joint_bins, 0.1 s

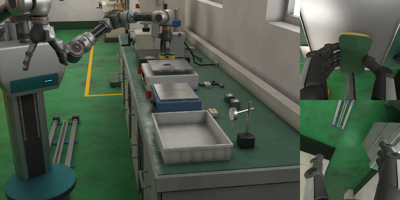R joints 128 1 -139 23 -34 110 105, 659 -123 363, 0 0 -100, 0 100 0, 126, tips 0 -75 145, 23 74 147, 0 74 147, -23 74 147. L joints 38 121 -40 86 114 -93 127, 250 806 197, 0 0 -100, 87 -50 0, 46, tips 0 36 145, 23 -28 147, 0 -28 147, -23 -28 147. Torso joints 532. Base. Camera 1936 -577 696, -75 56 -35, 60 80 0

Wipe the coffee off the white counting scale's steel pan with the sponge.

128 128 128 129 128 128 128 255 128 128 128 128 128 128 128 128 128 128 128 128 131 127 118 132 127 136 128 63 128 128 128 128 128 128 128 128 128 128 128 128 128 128 128 128
